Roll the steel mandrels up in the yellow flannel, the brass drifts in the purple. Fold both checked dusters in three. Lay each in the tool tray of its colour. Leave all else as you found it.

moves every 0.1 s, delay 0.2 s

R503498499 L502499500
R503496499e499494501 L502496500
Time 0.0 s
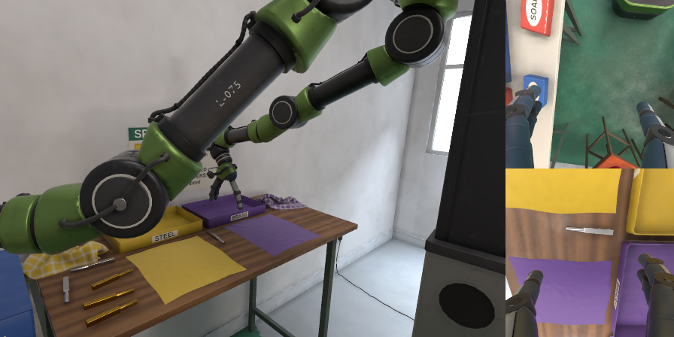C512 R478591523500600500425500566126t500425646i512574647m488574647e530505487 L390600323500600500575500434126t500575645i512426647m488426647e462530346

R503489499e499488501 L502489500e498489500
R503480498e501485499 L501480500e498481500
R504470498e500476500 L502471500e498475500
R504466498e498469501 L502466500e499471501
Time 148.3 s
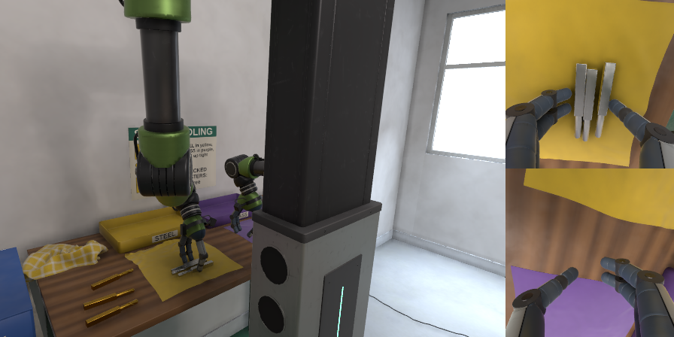C512 R496611501485598508413483547030t500476645i512523647m488523646e552534448 L459621463500600500567500425050t500535645i512467646m488467647e458535396

L500486499501502500500
L499489497502504500500
L499491496503506501500
L499492495505509501500
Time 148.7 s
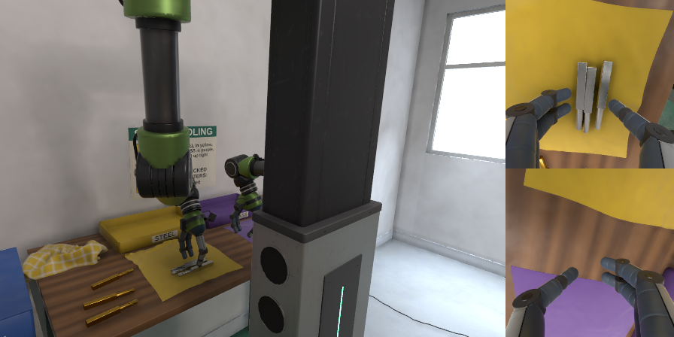C512 R496611501485598508413483547030t500476645i512523647m488523646e552534448 L458617462500600500565500424050t500534645i512467646m488467647e459535394

L499494493505511502500
L498495492506514502500
L498496492505517503500
L498496491505519503500
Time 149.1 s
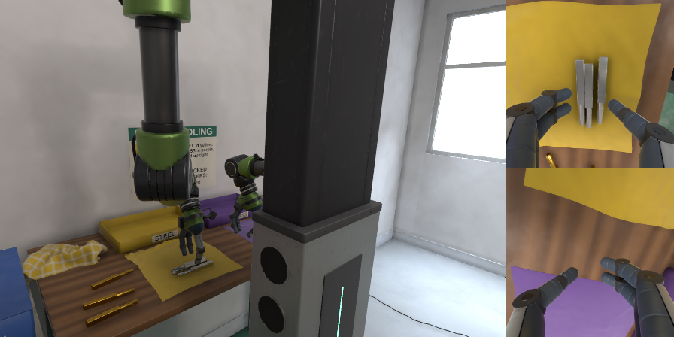C512 R496611501485598508413483547030t500476645i512523647m488523646e552534448 L458615461499600506557506418050t500534645i512467646m488467647e459535389

L497497490505521503500
L497498490504521503500
L498499490504520503500
L498499492503517503500
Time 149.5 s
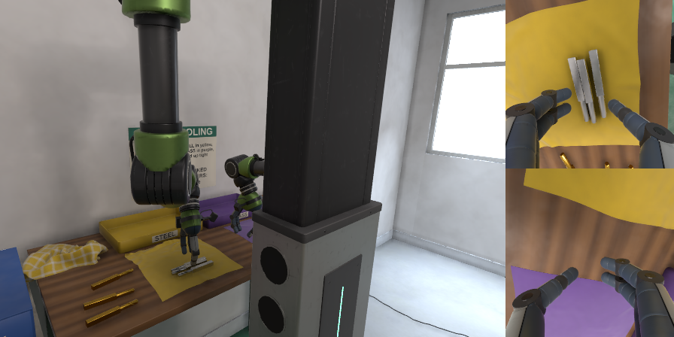C512 R496611501485598508413483547030t500476645i512523647m488523646e552534448 L457614458498599512535512407050t500534645i512467646m488467647e460535385

L499499493502513502500
L499499496
hold
hold
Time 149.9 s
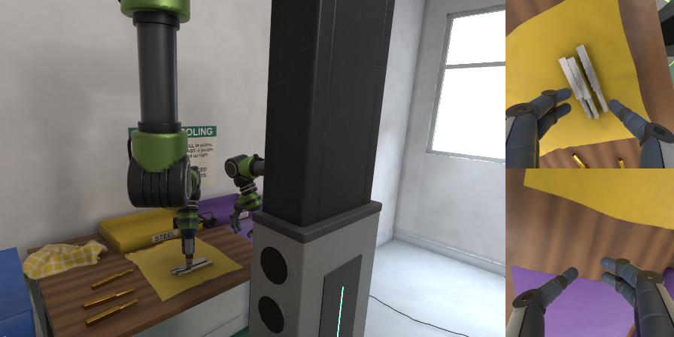C512 R496611501485598508413483547030t500476645i512523647m488523646e552534448 L456613456498599515522515404050t500534645i512467646m488467647e460535381

hold
R501499498500495499500t500503500i500497500m500498500 L497500494500504501500t500496500i500504500m500504500
R501500497500491499500t500504499i500496499m500497499 L492500489500508501500t500488500i500512500m500512500
R502500495500484498500t500502500i500498500m500498500 L485499481500514501500i500512500
R502500493500479498500t500504499i500496499m500496499 L481498476500519500500t500494498i500505499m500505499
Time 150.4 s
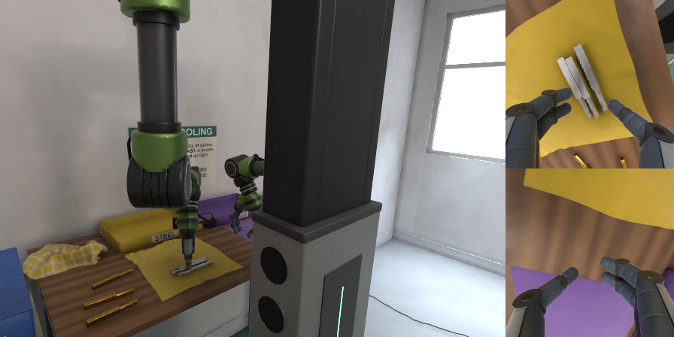C512 R496611501485599508412483545028t500477645i512522647m488522646e552534448 L455613456498599515519515403046t500532646i512469646m488469647e460535380

R502500492500476498500t500499500i500501500m500501500 L478498472498522500500t500498500i500502500m500503500
R501500491499475498500t500503499i500497499m500498499 L478499470497523500500t500494499i500504499m500505499
R501501491499475498500t500499501i500501501m500501501 L478499471496523501500t500486496i500510497m500511497
R501501491500475497500t500499501 L480499473496523501500t500499500i500501500m500502500
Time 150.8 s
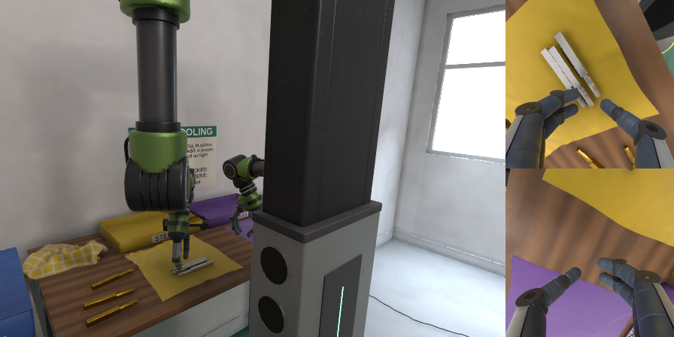C512 R497611499485599504404485525023t500479645i512520646m488520646e553534448 L449613449501599515499515401028t500523645i512477646m488478646e461535374

R501501491500475497500 L481499475496523501500t500504501m500497501
R501501491500475497500 L483499477497523501500t500507503i500496502m500495502
R501501491500476498500 L486499479498523501500
R501501490500476498500 L488500481498523502500
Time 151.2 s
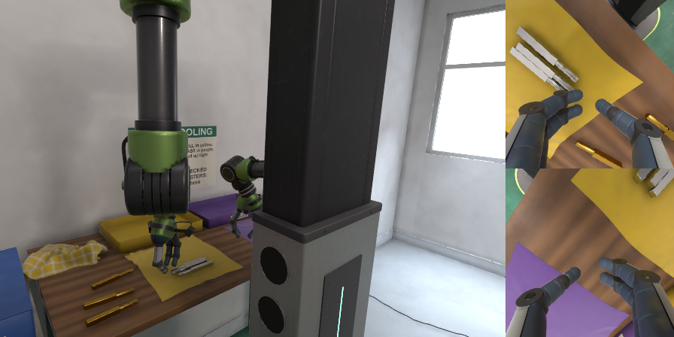C512 R497612496488599499401488494024t500479645i512520647m488521647e555534448 L442613440504599509471510405023t500520645i512480646m488480646e463534369

R500501490501477499500 L491500485498522502500
R500501490501477499500 L494500488498522502500
R500501490501477499500 L497499492499522502500
R499500489501477499500 L500500495499522502500
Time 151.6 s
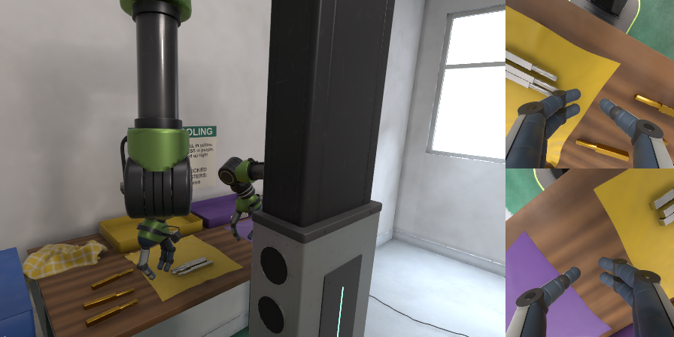C512 R497612493491600497406490469024t500479645i512520647m488521647e558534448 L438613434505600506448508415025t500521646i512479646m488480647e464533365

R499500489502477499500 L502500496499523502500
R499501488502476499500 L503500497499523502500
R499501487502476498500 L504500497499523502500
R498501487502475498500 L504500496499523502500
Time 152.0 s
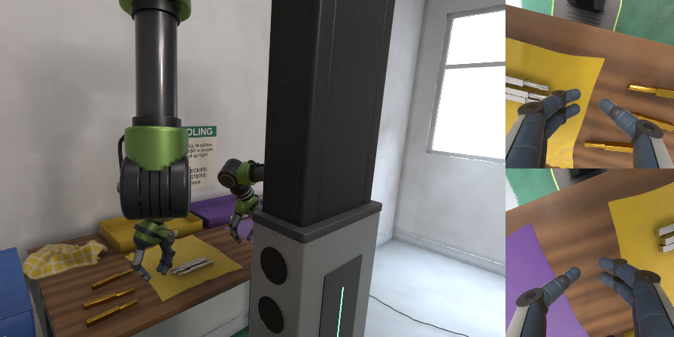C512 R496612490493600496416492446024t500479645i512520647m488521647e562533449 L438613433504600504428506430025t500521646i512479646m488480647e464533362

R497501486502475499500 L505500496499523502500
R497501486502475499500 L505500496499523502500
R497501486502475499500 L506500496499524502500
R496501486502475499500 L505501496499524502500
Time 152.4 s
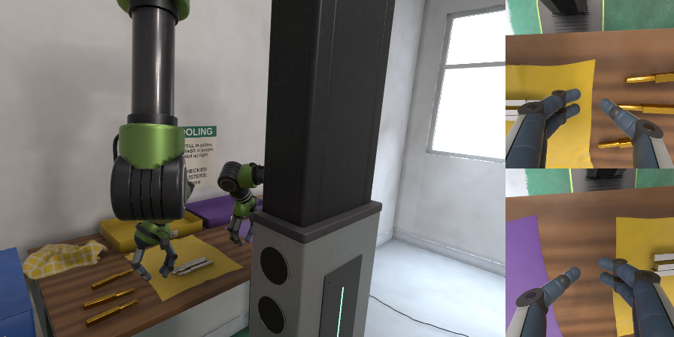C512 R496613486496600497432495427024t500479645i512520647m488521647e565532450 L439613432503600502415504448025t500521646i512479646m488480647e463532358

R496501486502475499500 L505501496500524502500
R496501485502475499500 L505501495500523502500
R496501485502475499500 L505501495500523501500
R496501486502475499500 L505501496500523501500
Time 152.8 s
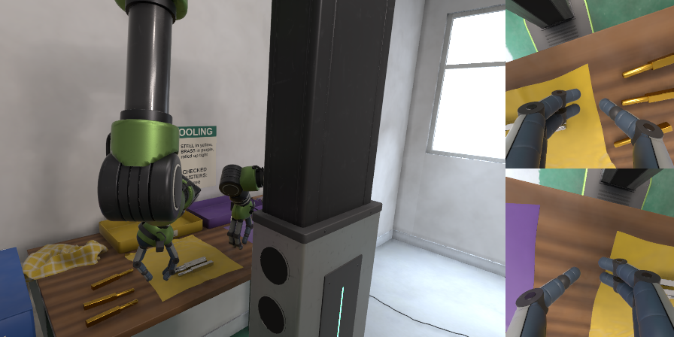C512 R494613481499600498458498409024t500479645i512520647m488521647e569532453 L441613430501600500403501475025t500521646i512479646m488480647e461530353

R496502487501475499500 L505501497500522501500
R497502487501476500500 L504501497500522501500
R497502488500477500500 L504501497500522500500
R497502488500477500500 L504501497500522500500
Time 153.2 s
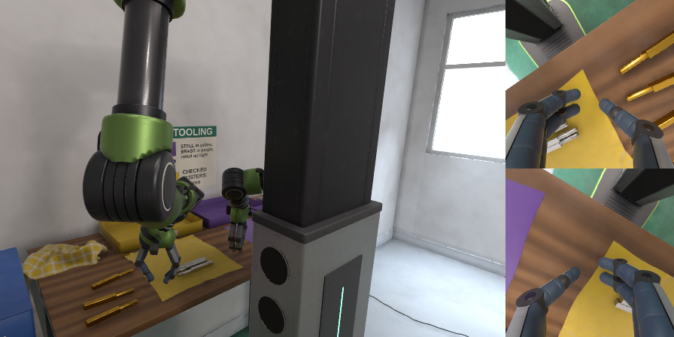C512 R493614478500600500481500402024t500479645i512520647m488521647e571531456 L442614430500600500400500497025t500521646i512479646m488480647e460529349

R497502489500477500500 L504502498500522500500
R497502489500477500500 L504502499500522500500
R497502489500477500500 L504502500500522500500
R497503490500476501500 L505502500500522500500
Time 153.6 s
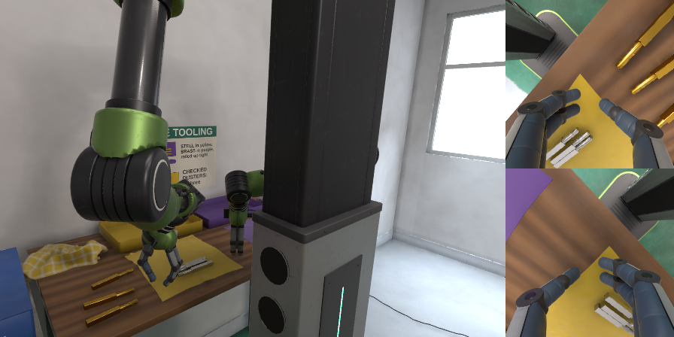C512 R492614474500600500506500400024t500479645i512520647m488521647e574530458 L443614429500600500402500521025t500521646i512479646m488480647e459527345

R497503490500476501500 L505503501501523500500
R497503490500475501500 L505503501501523500500
R497503490500475500500 L505503502501524500500
R497503491500475500500 L505503501500523500500
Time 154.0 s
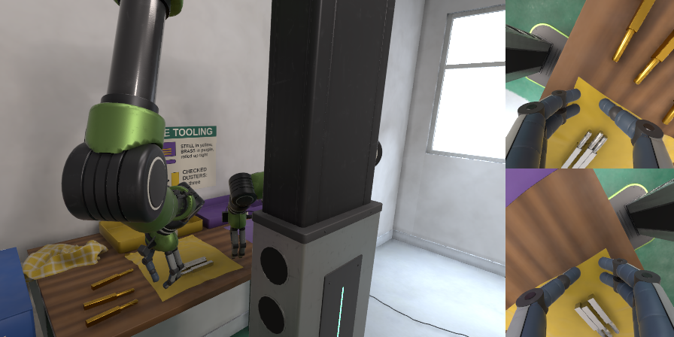C512 R491615471500600500532500405024t500479645i512520647m488521647e577529460 L445615429500600500410500544025t500521646i512479646m488480647e459526342

R497503492500476500500 L505503501500522500500
R498503493499479500500 L504503501500519500500
R498502495499484501500 L503502502500515500500
R499502497500488501500 L503502501500511500500
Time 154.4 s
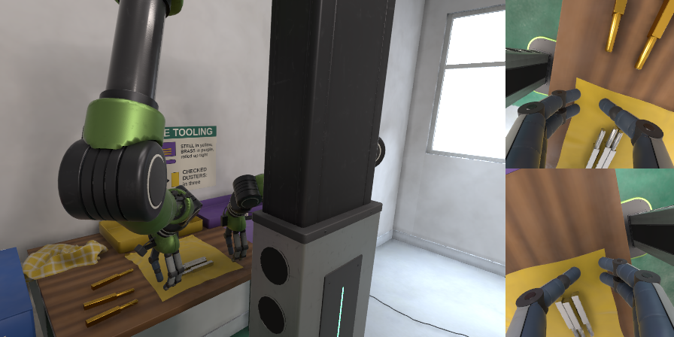C512 R490616468500600501556500417024t500479645i512520647m488521647e579528461 L446616429499600500424500565025t500521646i512479646m488480647e460524340

R499501498
hold
L500500500
hold
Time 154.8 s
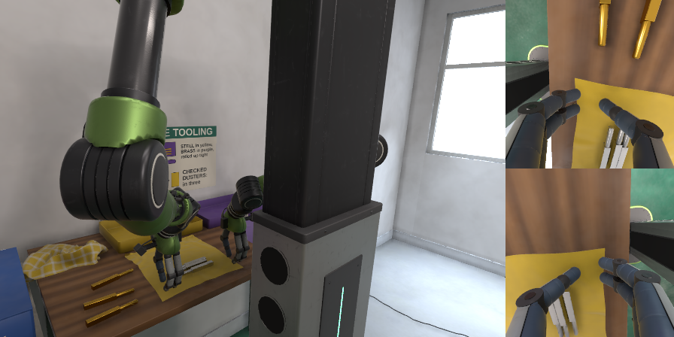C512 R489617467500600500566500425024t500479645i512520647m488521647e580528460 L447617430499600500433500574025t500521646i512479646m488480647e461524339

hold
hold
hold
R500502500 L500502500
R500504500 L500504500
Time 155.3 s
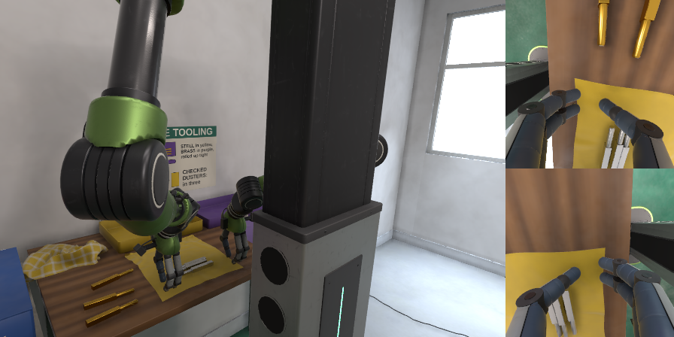C512 R489617467500600500567501425024t500479645i512520647m488521647e580528460 L447617430499600500433500574025t500521646i512479646m488480647e461524339

R500508500 L500508501
R500510501 L499511501
R500511501 L499512501
R499510501 L499510501
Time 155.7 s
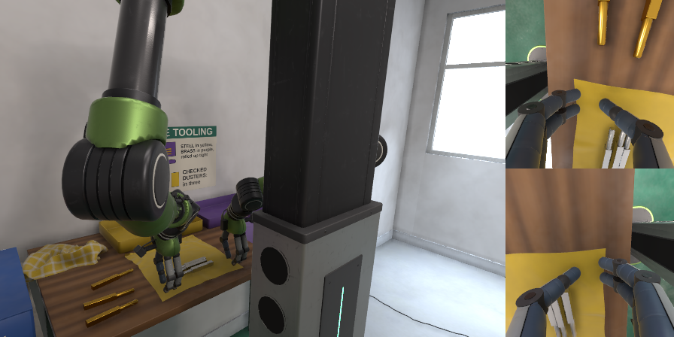C512 R489619467500600500567501425024t500479645i512520647m488521647e579528460 L447619430499600500433500574025t500521646i512479646m488480647e461525340

R500509500 L500508501
R500506500 L500506501
R500504500
hold
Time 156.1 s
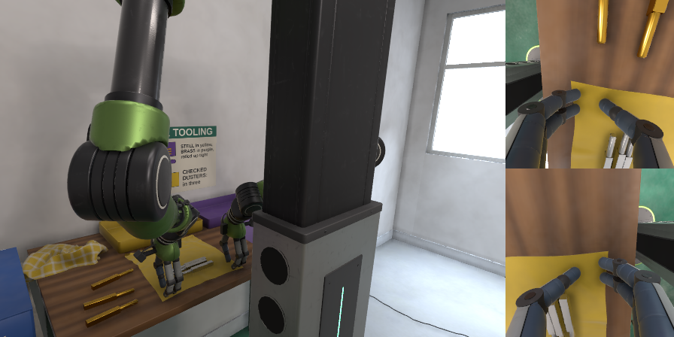C512 R489622467500600500567501425024t500479645i512520647m488521647e578528460 L447622430499600500433500574025t500521646i512479646m488480647e461525341

hold
hold
R499501501t500505500i500495500m500495500 L499501500t500494500i500505500m500505500
R498501502 L498500501
R498501503t500505500i500495500m500495500 L498500502t500494500i500505500m500505500
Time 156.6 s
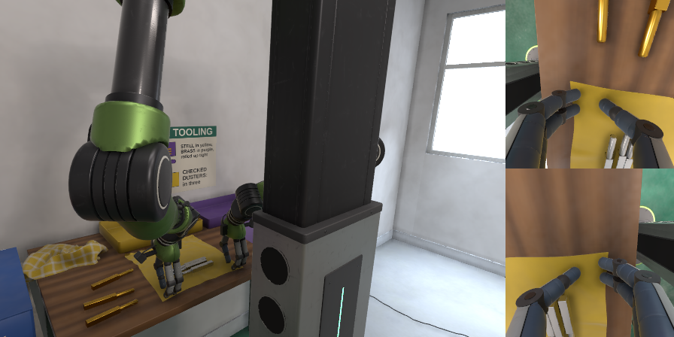C512 R489622467500600500567500425020t500481646i512518647m488519647e578529460 L447622430499600500433500574020t500519646i512481647m488482647e461526342

R498500503t500505500i500495500m500495500 L497501502t500494500i500505500m500505500
R498500503t500505500i500495500m500495500 L498501503t500494500i500505500m500505500
R498500502t500505500i500495500m500495500 L498501502t500494500i500505500m500505500
R498501502t500505500i500495500m500495500 L498500502500501499500t500495500i500505500m500505500
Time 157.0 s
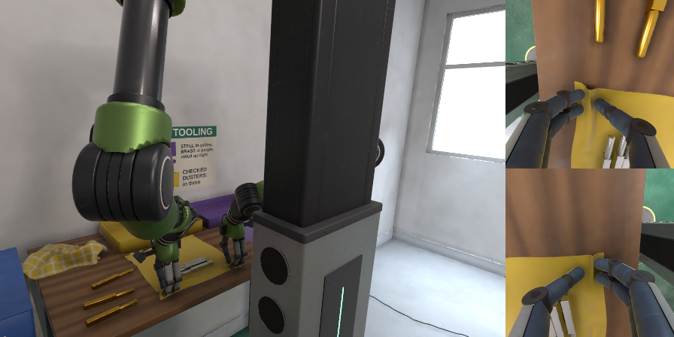C512 R488622468500600500567500425008t500487646i512512647m488513647e577529459 L446622431499600500433500574007t500511646i512487647m488488647e462526342

R498500502t500505500i500495500m500495500 L498500502t500495500i500505500m500505500
R498500502t500505500i500495500m500495500 L498500502t500495500i500505500m500505500
Rt500505500i500495500m500495500 L498501502500500500500t500495500i500505500m500505500
Rt500505500i500495500m500495500 Lt500495500i500506500m500505500
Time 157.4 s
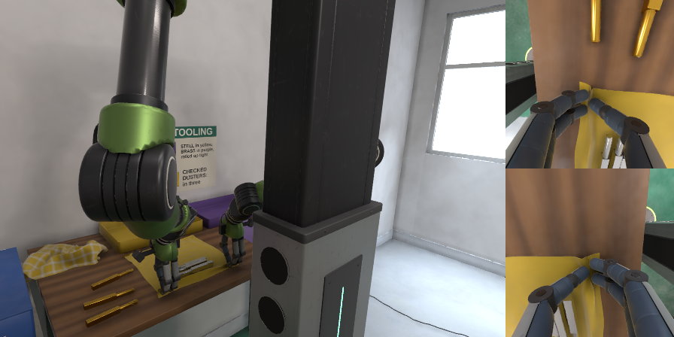C512 R487622469500600500567501425000t500492646i512507647m488508647e577529459 L445622432500600500433500575000t500506646i512492647m488492647e463526343

R500501501t500506500i500494500m500494500 Li500507499m500506499
Rt500502499i500498499m500498499 Lt500497499i500503499m500505499
Rt500512494i500490496m500490496 Lt500487494i500511495m500511495
Rt500521488i500483491m500483491 Lt500478488i500518491m500518491
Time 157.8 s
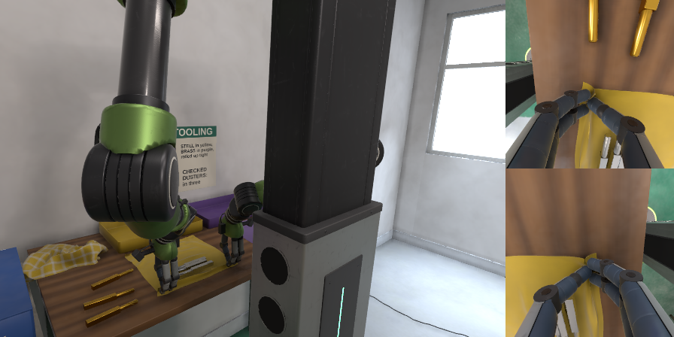C512 R487622469499600500567501425000t500494647i512505648m488505648e576529458 L445622432500600500433500574000t500505647i512493648m488493648e463526343

Rt500527483i500478488m500478488 Lt500472483i500523488m500523488
Lt500473483
Rt500523486
hold
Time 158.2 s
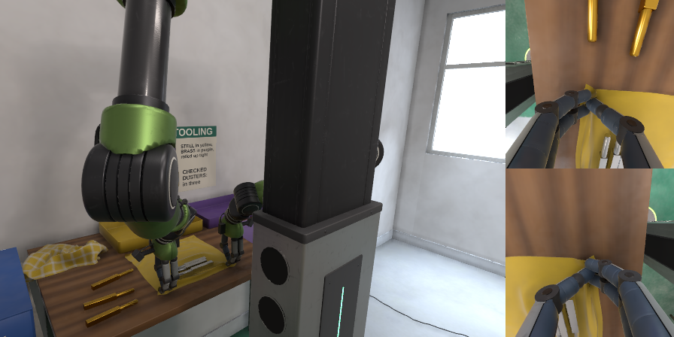C512 R487622469499600500567501425000t500499644i512502646m488503647e576529458 L445622432500600500433500574000t500504646i512494647m488494647e463526343

hold
R500498501498500497500 L499498500498500499500
R499495502496500496500 L499495501496500497500
R498493502494500494500 L498493502495500495500
R498491503494500494500 L498491503494500494500
R497491502494500494500 L498491502494500494500
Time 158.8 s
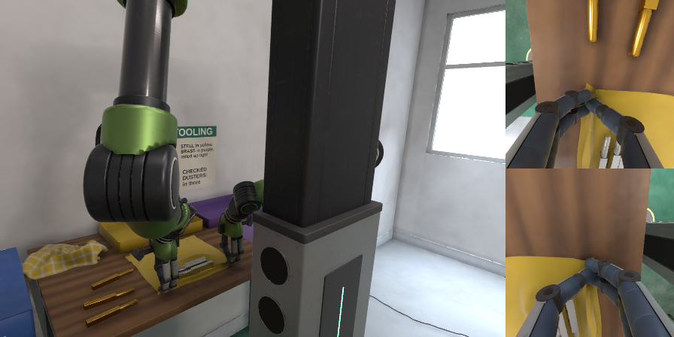C512 R487621469502600498567497425000t500500644i512501646m488502646e575529457 L445621432502600497433503574000t500504646i512494647m488494647e465527344

R497491502494500495500 L499490502494500495500
R498493501 L499493502496500496500
L500496501
hold
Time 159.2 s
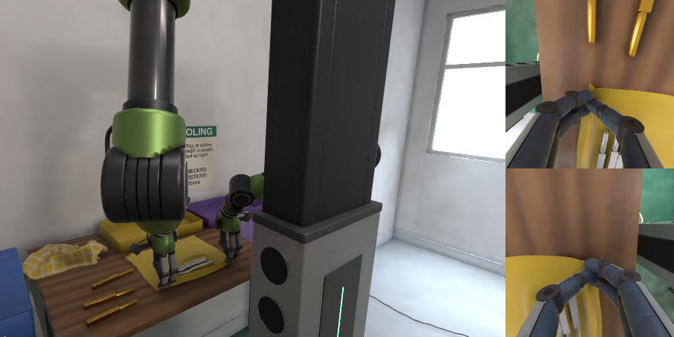C512 R486619470508599491566488426000t500500644i512501646m488502646e573530454 L444618433508599491434512574000t500504646i512494647m488494647e467528347

hold
hold
R499498501499500499500 L499498500499500499500
R498496502498500497500 L498496502498500498500
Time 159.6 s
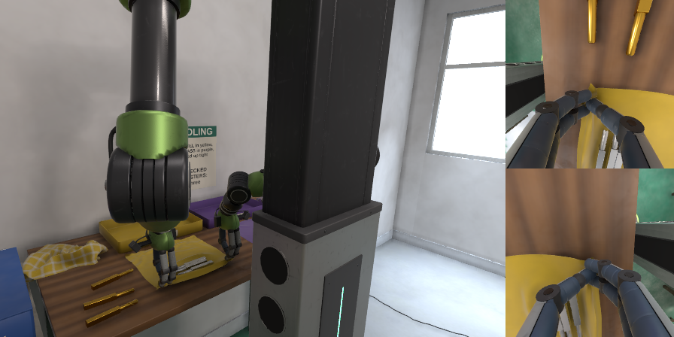C512 R486618470509599490566486426000t500500644i512501646m488502646e573530454 L444618433509599490434514574000t500504646i512494647m488494647e467528348

R496494505496500496500 L496494504496500496500
R494493507495500495500 L494493506494500495500
R492494509494500494500 L492494508494500494500
R490495511494500494500 L491495510494500495500
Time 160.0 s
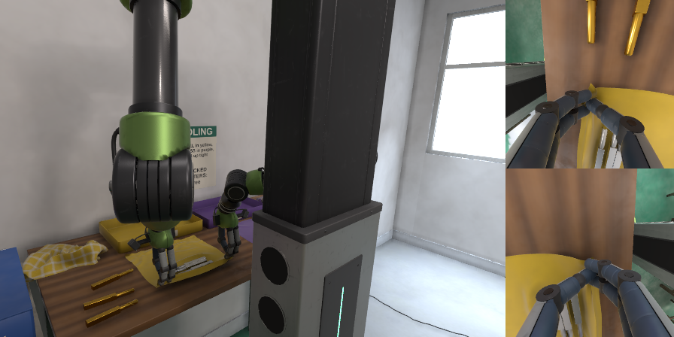C512 R485616471513598485565480427000t500500644i512501646m488502646e570531453 L443616434513598485434520573000t500504646i512494647m488494647e468529350

R488498513494500495500 L489497512494500495500
R486500514495500495500 L487499515495500495500
R485502515496500496500 L486502516496500496500
R485503515 L486504516497500497500
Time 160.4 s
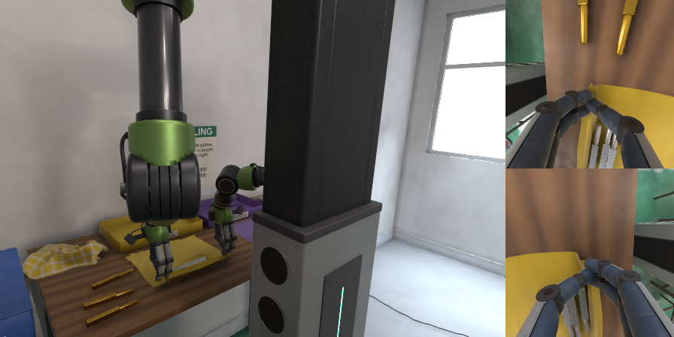C512 R482616474518596480564473428000t500500644i512501646m488502646e563533451 L441615438518596480436527572000t500504646i512494647m488494647e469532358

R487506513 L488506514499500500500
R488507511502500502500 L490507512502500502500
R491508508504500504500 L492508509504500504500
R494508506505500505500 L495508506505500505500
